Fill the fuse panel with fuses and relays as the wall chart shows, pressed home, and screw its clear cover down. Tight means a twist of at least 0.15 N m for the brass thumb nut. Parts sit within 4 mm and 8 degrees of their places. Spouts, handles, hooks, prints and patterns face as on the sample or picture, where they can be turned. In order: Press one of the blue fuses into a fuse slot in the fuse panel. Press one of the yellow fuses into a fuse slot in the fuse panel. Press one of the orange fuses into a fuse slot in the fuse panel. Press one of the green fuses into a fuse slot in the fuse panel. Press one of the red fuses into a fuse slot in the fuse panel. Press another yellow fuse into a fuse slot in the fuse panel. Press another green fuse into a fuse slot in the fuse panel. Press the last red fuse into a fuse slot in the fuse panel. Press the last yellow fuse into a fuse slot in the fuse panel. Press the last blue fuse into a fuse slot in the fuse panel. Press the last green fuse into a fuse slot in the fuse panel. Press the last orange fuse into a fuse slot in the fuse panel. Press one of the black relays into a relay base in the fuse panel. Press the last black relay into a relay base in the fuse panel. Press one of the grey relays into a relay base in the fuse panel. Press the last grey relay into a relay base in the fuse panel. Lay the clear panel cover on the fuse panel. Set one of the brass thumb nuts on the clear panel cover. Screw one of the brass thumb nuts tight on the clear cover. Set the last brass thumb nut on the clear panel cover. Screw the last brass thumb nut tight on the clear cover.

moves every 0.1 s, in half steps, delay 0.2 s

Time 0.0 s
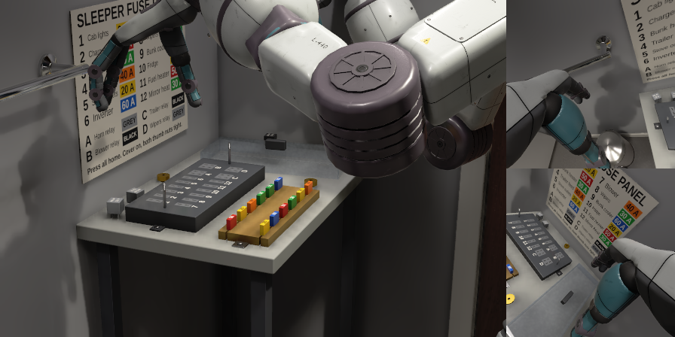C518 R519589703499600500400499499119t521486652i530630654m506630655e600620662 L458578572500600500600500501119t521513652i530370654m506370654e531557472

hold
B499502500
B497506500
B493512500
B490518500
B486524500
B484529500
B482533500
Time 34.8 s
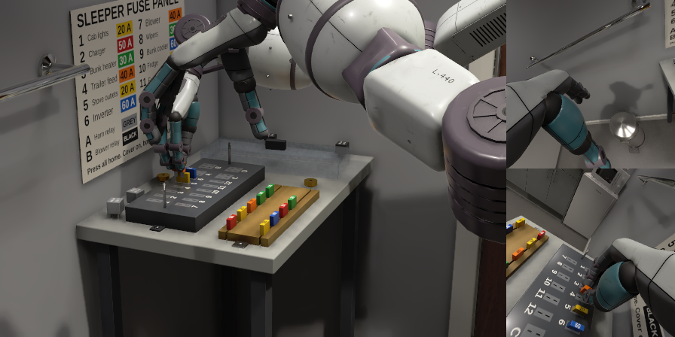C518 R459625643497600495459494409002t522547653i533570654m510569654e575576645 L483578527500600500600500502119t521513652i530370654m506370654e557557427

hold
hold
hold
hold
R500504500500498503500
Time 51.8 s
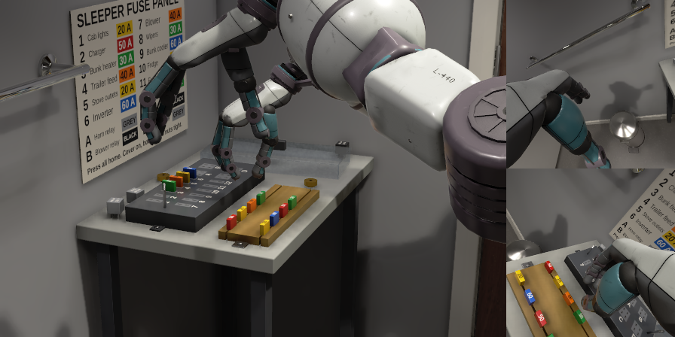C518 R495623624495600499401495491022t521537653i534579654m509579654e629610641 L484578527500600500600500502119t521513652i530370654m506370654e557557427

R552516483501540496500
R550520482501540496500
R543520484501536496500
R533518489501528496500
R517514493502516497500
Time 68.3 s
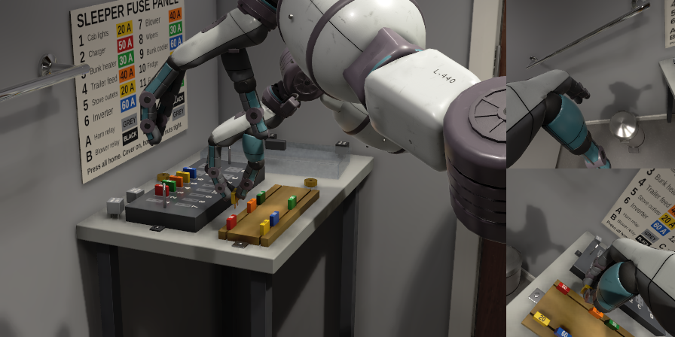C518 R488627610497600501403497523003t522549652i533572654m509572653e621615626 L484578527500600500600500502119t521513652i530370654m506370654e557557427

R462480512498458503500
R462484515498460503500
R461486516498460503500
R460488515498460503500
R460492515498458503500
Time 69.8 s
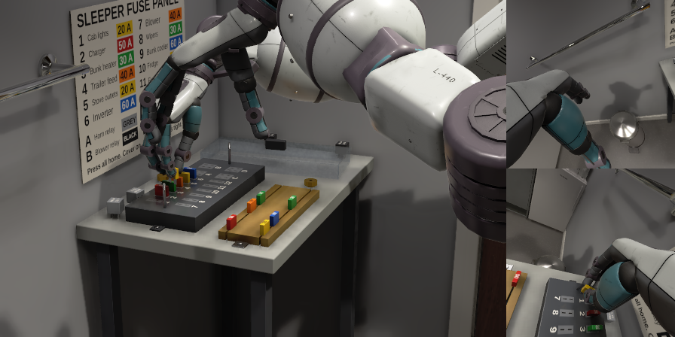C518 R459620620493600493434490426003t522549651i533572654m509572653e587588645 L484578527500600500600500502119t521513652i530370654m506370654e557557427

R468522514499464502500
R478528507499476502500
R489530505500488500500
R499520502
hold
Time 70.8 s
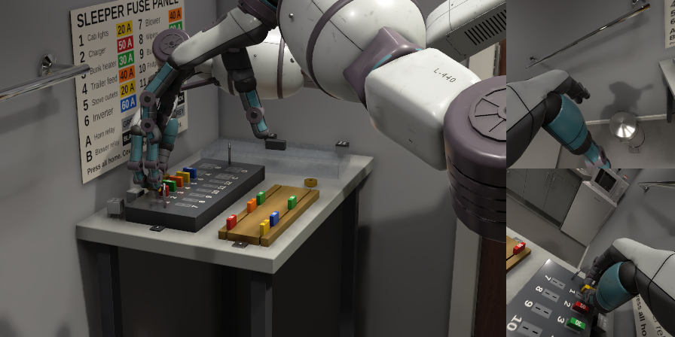C518 R450627623495599490461488409003t522549651i533572654m509572653e569574638 L484578527500600500600500502119t521513652i530370654m506370654e557557427

R502510501
R502510501
R500512500
R498514499
R498514499
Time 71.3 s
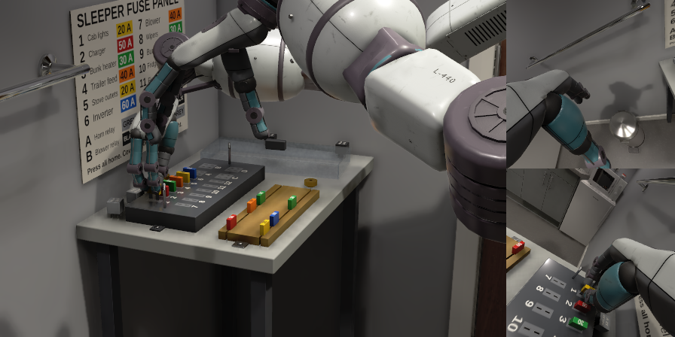C518 R450629623495599489460488409003t522549651i533572654m509572653e569575637 L484578527500600500600500502119t521513652i530370654m506370654e557557427

R500512500
hold
hold
hold
R500512500t502521491i499488495m499489496
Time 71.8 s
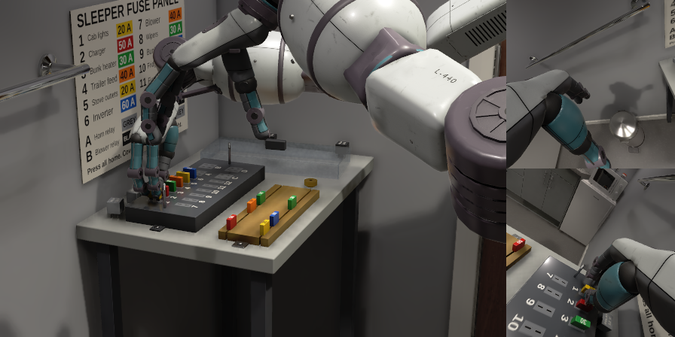C518 R450631623495599489460488409003t521549651i533572654m509572653e569575637 L484578527500600500600500502119t521513652i530370654m506370654e557557427

R498520499t502523490i498487495m499488495
R498526499t502525489i498486494m499486494
R498528499
R500528500
R500528500t504525489i498487495
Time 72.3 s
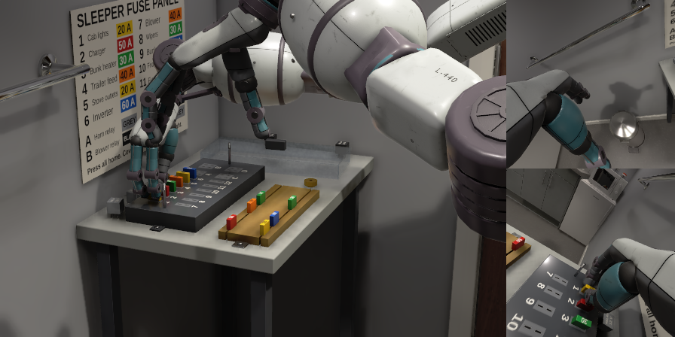C518 R450632623495599489460488409002t521549651i533571653m508572654e568575636 L484577527500600500600500502119t521513652i530370654m506370654e557557427

hold
hold
hold
R500534500t504526488i497486495m499485493
R498540499
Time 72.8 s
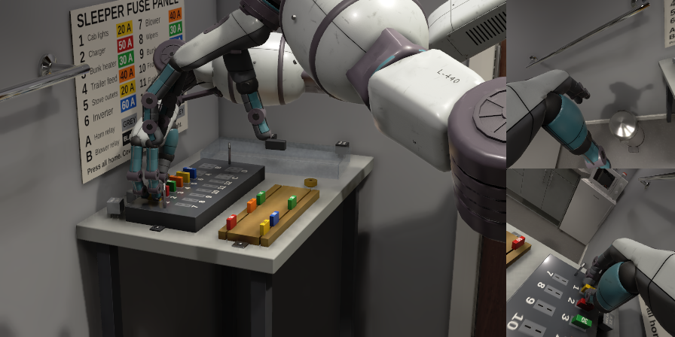C518 R450632623495599489460488409002t521550651i534572653m508572654e568575636 L484578527500600500600500502119t521513652i530370654m506370654e557557427

hold
R498540499
hold
hold
hold
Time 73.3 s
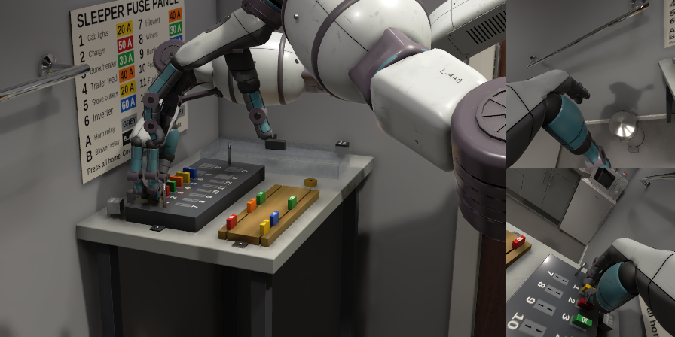C518 R450632623495599489460488409001t521550651i533572654m508572653e567574635 L485578526500600500600500502119t521513652i530370654m506370654e557557427

R498522499t504524490i498487495m500486494
R498506499t503518494i499490497m500490496
R497502500t501506498i500497499m500496499
Rt500500499i500501500m499500500
R500504500t499500499m499501500
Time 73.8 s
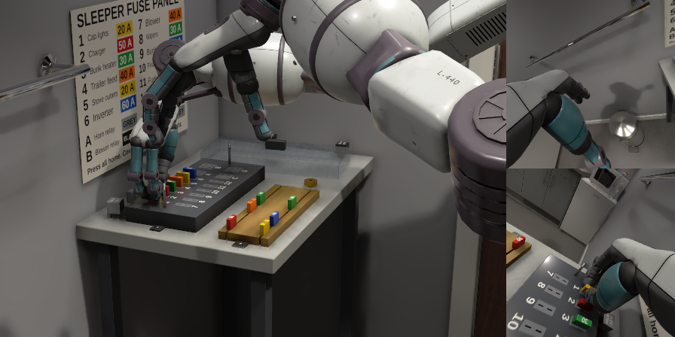C518 R450632623495599490460489409002t521549651i533572654m509572654e568575636 L484578527500600500600500502119t521513652i530370654m506370654e557558427

Ri499501500
Rt499500500i500501500m500501500
Rt499499500i500502500m500502500
Rt499499499i500501500m500501500
R502504501i500499500
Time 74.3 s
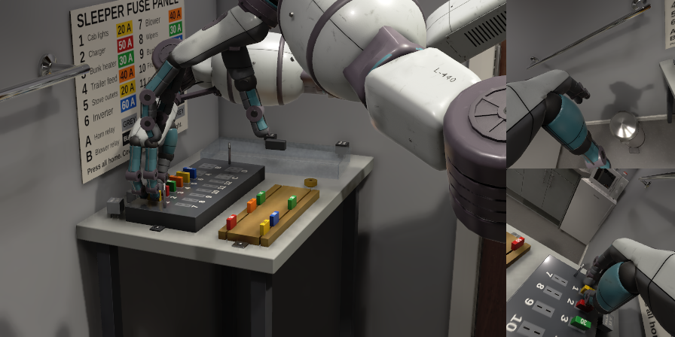C518 R450632623495599490460489409005t522547651i533573654m508573654e568575636 L484577527500600500600500502119t521513652i530370654m506370654e557557427

R503490502500500500500i500499500
R505472503500502500500t499499499i500501500m500501500
R514454505500512500500t499498499i500503500m500503500
R528450503500524500500t500496500
R542456503503532500500t500494502i500503500m500503500
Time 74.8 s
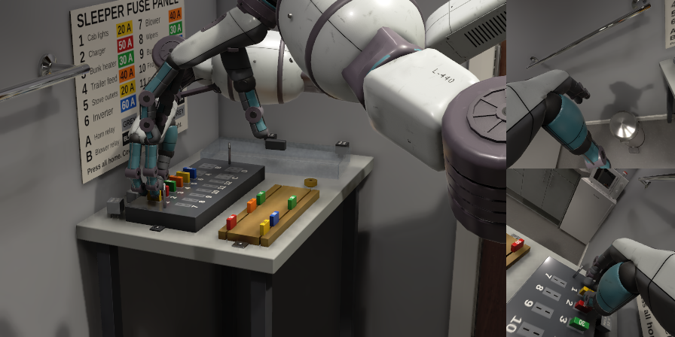C518 R450629623495599490459489409008t521546651i533574654m508575654e569576637 L483577527500600500600500502119t521513652i530370654m506370654e557557427

R549460503503536500500t500494502m501502500
R556468501501538498500t500496502i501502501
R562474503500540497500
R564480504500540497500t501499501
R564484504501540498500i500501500
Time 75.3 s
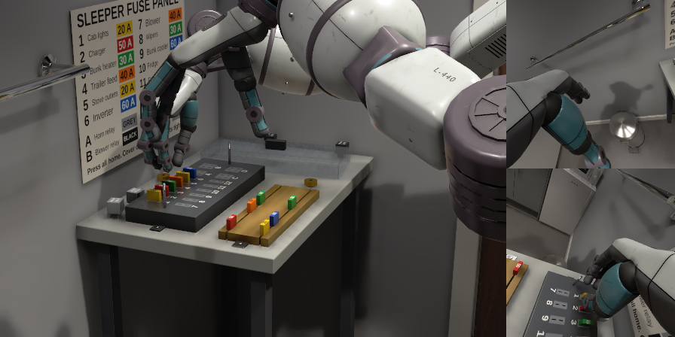C518 R460617624493600494436491423019t521538652i533578654m509579654e587586647 L484577527500600500600500502119t521513652i530370654m506370654e557557427

R566490503501538498500t500499500
R566494503500538497500e580534513
R568498504500538497500e574532506
R568502504501538496500e572530502
R566504503502538497500
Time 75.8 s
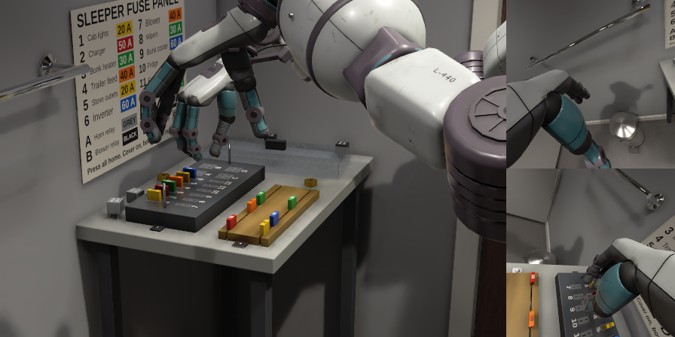C518 R476613625493600497414492450022t521537653i534579655m509579654e608594654 L484577527500600500600500502119t521513652i530370654m506370654e557557427

R566508503501538496500
R566512503501538496500
R565514505501540496500
R564518504501540496500
R562524503501538496500
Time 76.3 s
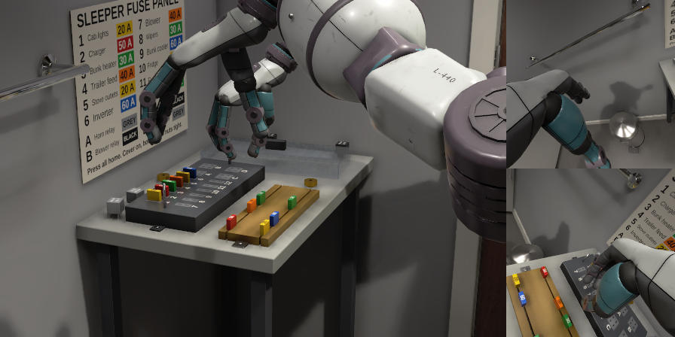C518 R493614627494600499402494481022t521537653i534579655m509579654e626601654 L484578527500600500600500502119t521513652i530370654m506370654e557557427

R559530503501538496500
R558536502501538496500
R552542503501538496500
R545546503501536496500
R534544500501532496500
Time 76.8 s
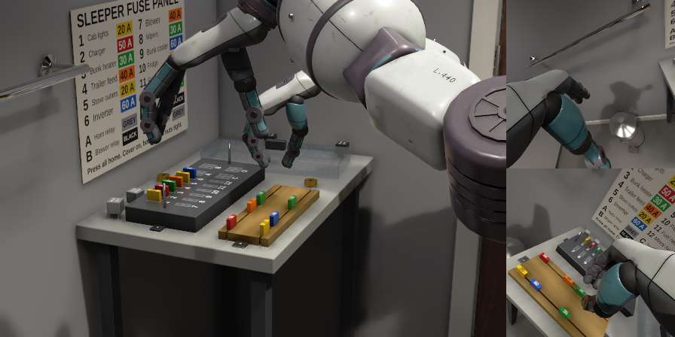C518 R509619628496600499401497516022t521537653i534579655m509579654e641609647 L484578527500600500600500502119t521513652i530370654m506370654e557557427

R524536500502524497500
R510520500502512497500
R503510500
hold
hold
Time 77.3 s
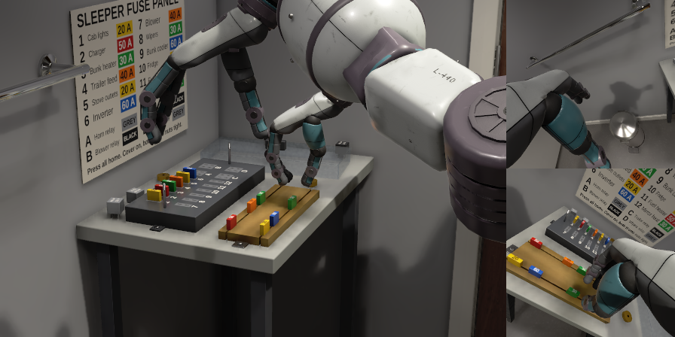C518 R517628629499600500408499539022t521537653i534579655m509579654e649615638 L484578527500600500600500502119t521513652i530370654m506370654e557557427

R500500500500500500500
R497504493
R492514480
R490522473
R490526476
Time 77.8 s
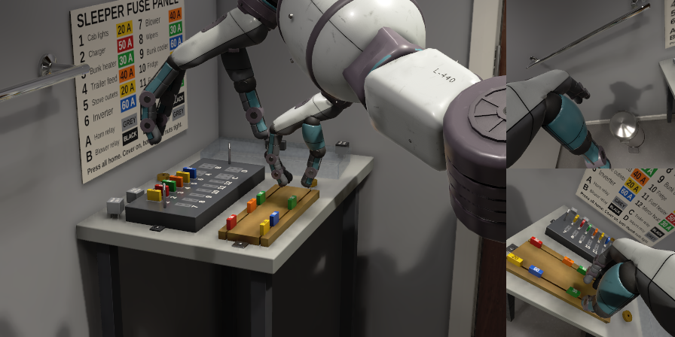C518 R517629628499600500408499539022t521537653i534579655m509579654e648615637 L484578527500600500600500502119t521513652i530370654m506370654e557557427

R494528484t500503500i500497500m500498500
R497526493i500498500m500499500
R501520498t501511498i499495499m500496499
R500510500t500501500i500499500m500499500
Rt501504499i500497499m500498499
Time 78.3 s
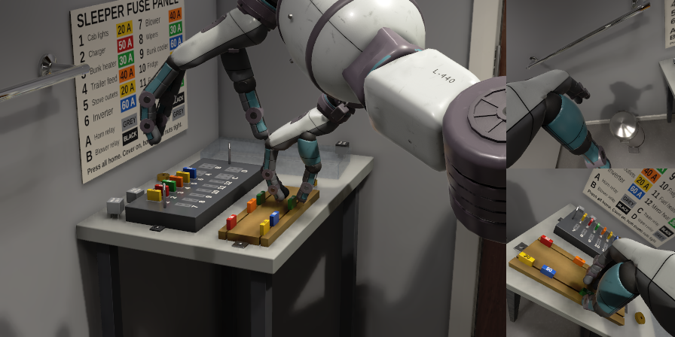C518 R515635623499600500408499539018t521539653i534578655m509578654e648616633 L484578527500600500600500502119t521513652i530370654m506370654e557557427

Rt500496501i500501500m500501501
Rt500500501i500497500m500497501
Rt499501501
Rt500504500i500497500m500495500
Rt500505500i500496500m500495500
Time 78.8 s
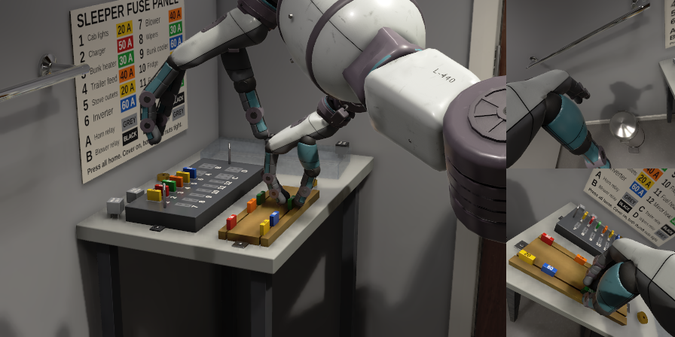C518 R515636623499600500408499539013t522542653i533575654m509576654e648617633 L484578527500600500600500502119t521513652i530370654m506370654e557557427

Rt500504500m500495500
Rt500501500i500501500m500499500
Rt501510497i499497499m500496498
Rt502520492i498492497m499492495
Rt503525490i498488496m499489494
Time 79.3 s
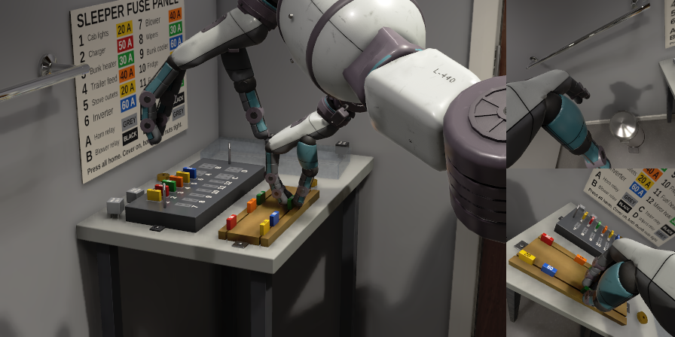C518 R515636623499600500408499539006t521544654i534571655m509570655e648617633 L484578527500600500600500502119t521513652i530370654m506370654e557557427

hold
Ri498488495m499488494
Rt502523491
hold
hold
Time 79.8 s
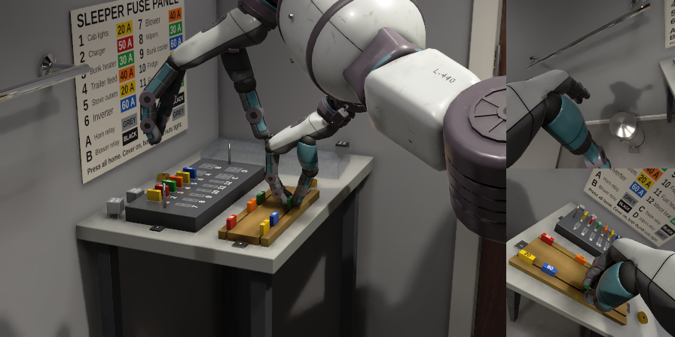C518 R515636623499600500408499539002t522547653i533571654m509570654e648617633 L484578527500600500600500502119t521513652i530370654m506370654e557557427

R498484499
R494468498500496500500
R482462494500484500500
R471470492500470500500
R461474492500462503500
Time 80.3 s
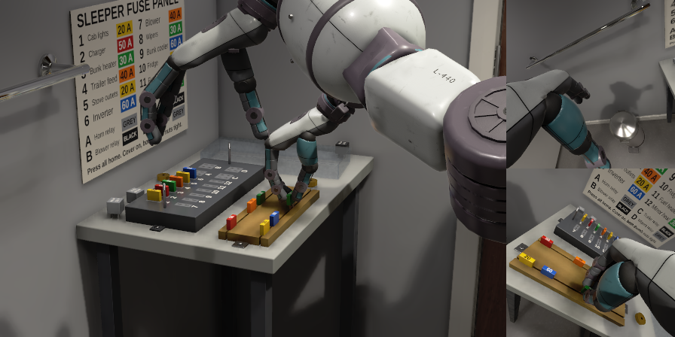C518 R514633623499600500408499538002t522547653i533571654m509570654e647616634 L484578527500600500600500502119t521513652i530370654m506370654e557557427

R456478496500460503500
R454480499499460502500
R455482505498460503500
R454484509498458503500
R455486515498458503500
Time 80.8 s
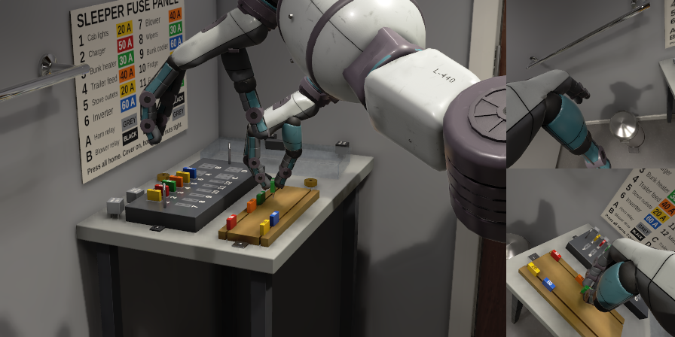C518 R505626622498600501400498509002t522547653i533571654m509570654e638610645 L484578527500600500600500502119t521513652i530370654m506370654e557557427

R454488519498460503500
R455490522498460503500
R455492525498460503500e456466530
R457492529498460503500e455468525
R461496531498460503500
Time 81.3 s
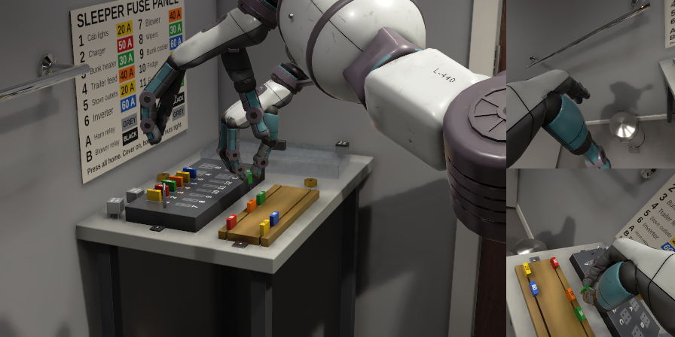C518 R493623625496600499404496474002t522547653i533571654m509570654e628600656 L484578527500600500600500502119t521513652i530370654m506370654e557557427

R463496535498460503500
R464498536497460500500
R467500540497460500500
R470500542498460503500
R476504544498460503500
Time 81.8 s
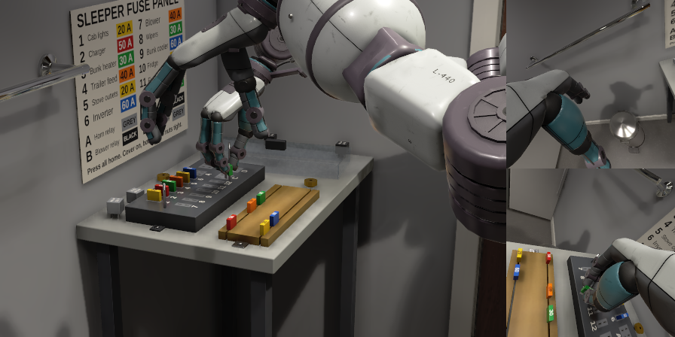C518 R484622633494600497419494442002t522547653i533571654m509570654e616592661 L484578527500600500600500502119t521513652i530370654m506370654e557557427

R482504546499460502500
R486504547499460502500
R495508545499460502500
R501514543498464499500
R502520531500476500500
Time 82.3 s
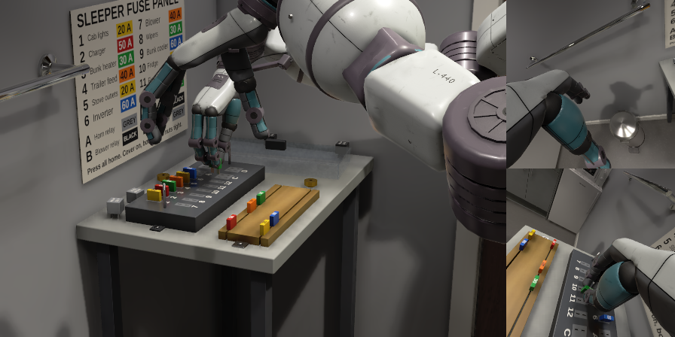C518 R478622644494600493445491417002t522547653i533571654m509570654e602584662 L484578527500600500600500502119t521513652i530370654m506370654e557557427

R503526517500488500500
R503520507
hold
hold
hold
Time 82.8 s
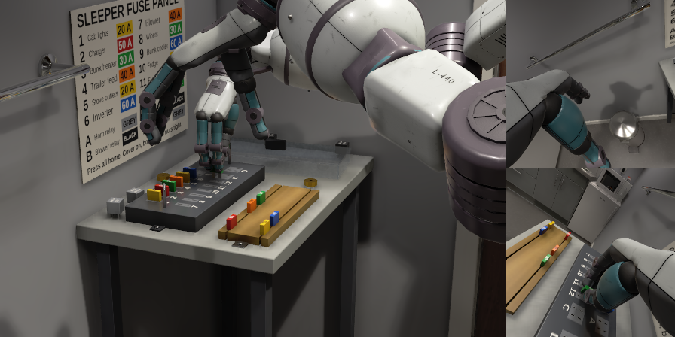C518 R478627650495599491461490408002t522547653i533571654m509570654e596580661 L484578527500600500600500502119t521513652i530370654m506370654e557557427

hold
R501504498502498501500
R501508498502496501500
R501512498
R500510500500498500500
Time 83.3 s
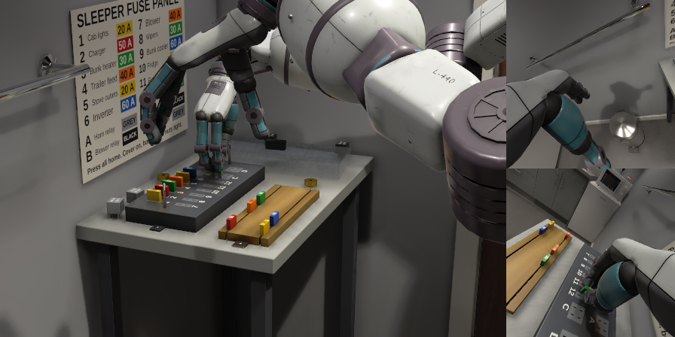C518 R478627650495600492461490408002t522547653i533571654m509570654e596580661 L484578527500600500600500502119t521513652i530370654m506370654e557557427

R500512500
R500514500
R500512500
hold
hold
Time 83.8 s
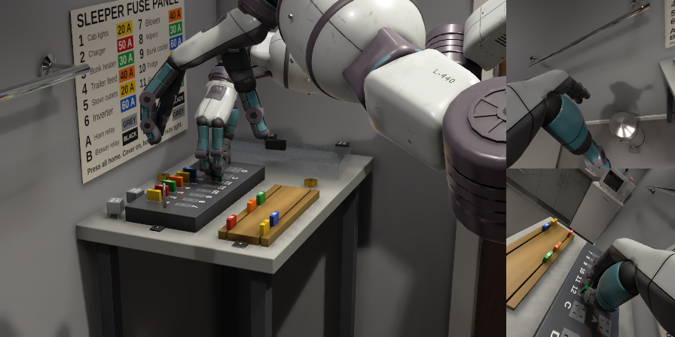C518 R478630650495600492463490408002t522547653i533570654m509570654e596581660 L484578527500600500600500502119t521513652i530370654m506370654e557557427

R498512499t503526489i498488495m498486493
R498520499t503529488i498487495m498485493
R500526500i498486495
R500526500
R500524500500500500500
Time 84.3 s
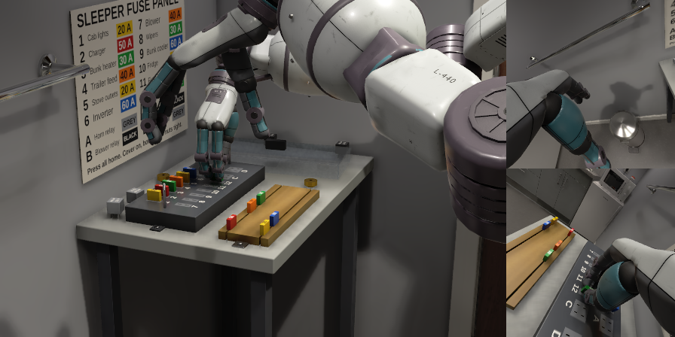C518 R478632650495600492463491408002t521547653i533570654m509570654e595581660 L484578527500600500600500502119t521513652i530370654m506370654e557557427

Rt504530487
R498524499
hold
hold
R500514500t504528488i497487495m499486493
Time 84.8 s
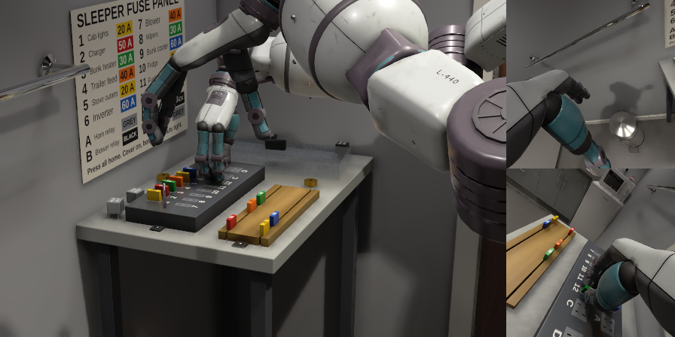C518 R478632650494599492463490408002t521548652i534570654m509570654e595581659 L484578527500600500600500502119t521513652i530370654m506370654e557557427

R500504500t503521492i498490496m499490495
R500502500t501507498i500497499m500496499
Rt501500500i501500500m499500500
Rt500499500i500501500m500501500
hold
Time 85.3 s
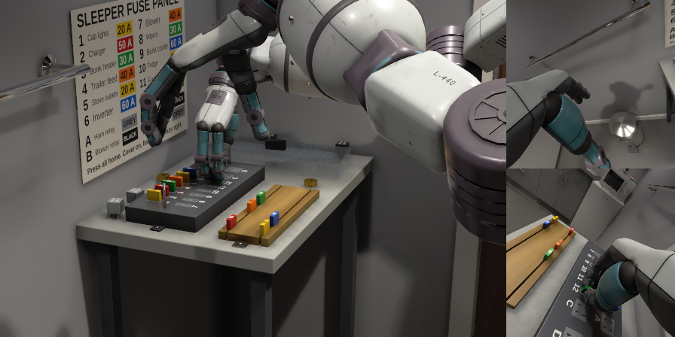C518 R478632650495600492463490408003t521547653i534571654m509570654e596581660 L484578527500600500600500502119t521513652i530370654m506370654e557557427

R500504500i500501500m500501500
Rt500498500i500503500m500503500
Rt500496499i500505499m500505499
Ri500503500m500503500
Rt500497500m500502500
